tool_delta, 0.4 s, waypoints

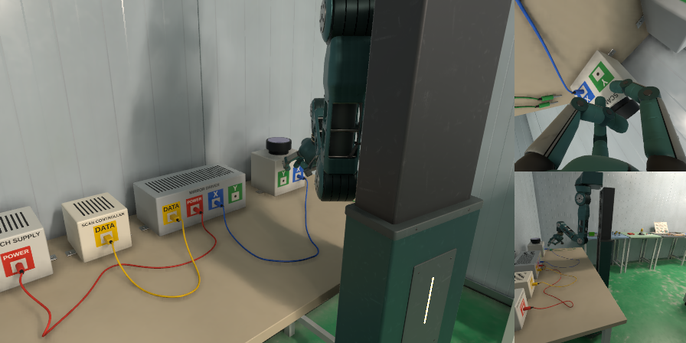R 125 388 1126, -42 68 60, -55 -72 42, 29, tips 0 29 106, 22 13 152, -12 7 152. Base. Camera 1324, 0 33 94, 100 0 0

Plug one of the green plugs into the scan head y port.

R376457527518510501499t500500500i500500499m500500500 B500500500
